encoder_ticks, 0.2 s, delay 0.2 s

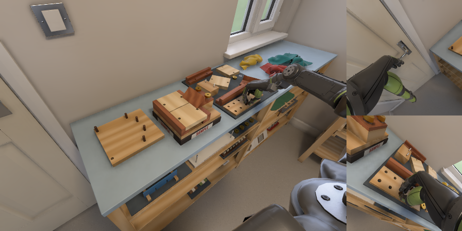R joints 66 83 -75 61 119 -48 -46, 468 -630 41, 6 0 -100, 98 17 6, 3, tips 15 37 124, 24 54 125, 6 57 125, -10 40 62, -21 39 56. L joints 109 64 -72 102 83 -93 36, 480 326 318, 0 0 -100, -100 0 0, 96, tips 15 12 123, 21 -106 124, 4 -106 125, -13 -107 122, -28 -104 102. Torso joints 339. Base. Camera 95 -38 513, 65 -33 -69, -45 -89 0
2796,2991,1195,2738,3408,1502,1529,3,15,37,124,24,54,125,6,57,125,-10,40,62,-21,39,56,3284,2781,1233,3205,2988,986,2455,96,15,12,123,21,-106,124,4,-106,125,-13,-107,122,-28,-104,102,339,0,0,2048

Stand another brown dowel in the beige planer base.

2827,3008,1214,2775,3363,1463,1571,1,15,39,123,23,54,125,6,55,124,-10,41,61,-21,40,55,3284,2781,1233,3205,2988,987,2455,96,15,12,123,21,-106,124,4,-106,125,-13,-107,122,-28,-104,102,339,0,0,2048
